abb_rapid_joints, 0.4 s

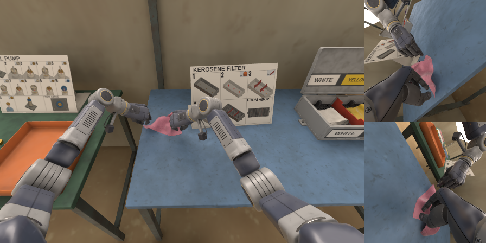R joints 0 50 -28 56 50 -68 -79, 634 15 44, 41 1 -91, -2 100 0, 0, tips 15 37 124, 16 56 125, 6 44 74, -10 41 66, -22 39 60. L joints 30 61 -54 49 81 -69 -95, 663 183 55, 40 0 -92, -2 100 0, 0, tips 15 -36 125, 16 -57 126, 6 -43 74, -10 -40 66, -21 -39 60. Torso joints 553. Base. Head 0 45. Camera 116 1 616, 70 0 -71, 0 -100 0
T_ROB_R: MoveAbsJ [0.5,49.7,-28.3,55.9,49.6,-67.8,-78.9], vmax, fine, tool0;
T_ROB_R: g_MoveTo 0.0;
T_ROB_R: Set_thumb [15.1,36.7,124.1];
T_ROB_R: Set_index [16.0,56.5,125.2];
T_ROB_R: Set_middle [6.4,43.8,74.0];
T_ROB_R: Set_ring [-9.7,40.6,65.7];
T_ROB_R: Set_little [-21.6,39.3,59.5];
T_ROB_L: MoveAbsJ [29.5,61.0,-53.5,49.0,80.6,-69.0,-94.7], vmax, fine, tool0;
T_ROB_L: g_MoveTo 0.0;
T_ROB_L: Set_thumb [15.3,-36.3,124.7];
T_ROB_L: Set_index [15.9,-56.5,126.1];
T_ROB_L: Set_middle [6.4,-43.3,73.8];
T_ROB_L: Set_ring [-9.6,-39.9,65.6];
T_ROB_L: Set_little [-21.3,-39.3,60.0];
Set_torso [552.6];
Set_base [0.0,0.0,0.0];
Set_head [-0.1,45.1];

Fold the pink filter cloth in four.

T_ROB_R: MoveAbsJ [-1.4,50.5,-27.6,48.5,51.0,-63.0,-83.4], vmax, fine, tool0;
T_ROB_R: Set_thumb [14.5,36.5,124.3];
T_ROB_R: Set_index [15.8,56.6,125.3];
T_ROB_R: Set_middle [6.4,43.8,74.1];
T_ROB_R: Set_ring [-9.7,40.6,65.8];
T_ROB_R: Set_little [-21.4,39.3,59.7];
T_ROB_L: MoveAbsJ [26.0,60.2,-54.1,41.1,82.7,-64.7,-100.4], vmax, fine, tool0;
T_ROB_L: g_MoveTo 0.2;
T_ROB_L: Set_thumb [15.3,-36.7,124.8];
T_ROB_L: Set_index [15.6,-56.4,125.5];
T_ROB_L: Set_middle [6.4,-43.4,73.9];
T_ROB_L: Set_ring [-9.7,-39.9,65.7];
T_ROB_L: Set_little [-21.1,-39.3,60.0];
Set_torso [551.7];
Set_base [0.1,-0.1,0.0];
